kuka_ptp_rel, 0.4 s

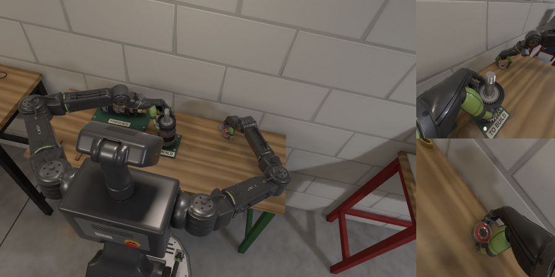R joints 73 49 -84 79 75 -44 9, 611 -262 797, 2 1 -100, 92 40 2, 48, tips 15 15 124, 24 78 125, 6 77 125, -10 43 56, -22 42 51. L joints 84 45 -84 109 86 -41 51, 475 18 943, -23 -55 -80, -91 41 -2, 53, tips 15 -2 125, 15 -94 126, 6 -45 62, -10 -44 55, -22 -42 51. Torso joints 342. Base. Camera -280 -214 1895, 60 3 -80, 20 -97 12

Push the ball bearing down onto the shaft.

R: PTP_REL {A1 3.89, A2 1.23, A3 1.68, A4 4.04, A5 0.21, A6 -5.64, A7 2.39}
R: GRIP(32.9)
L: PTP_REL {A1 0.84, A2 4.18, A3 3.63, A4 -3.32, A5 10.10, A6 -3.79, A7 -10.71}
L: GRIP(51.3)
L: SET_index({index_x 0.4, index_y 1.6, index_z -0.8})
L: SET_middle({middle_x 0.0, middle_y 1.0, middle_z 6.0})
L: SET_ring({ring_x 0.0, ring_y 1.6, ring_z 5.6})
L: SET_little({little_x 0.4, little_y 1.5, little_z 4.5})
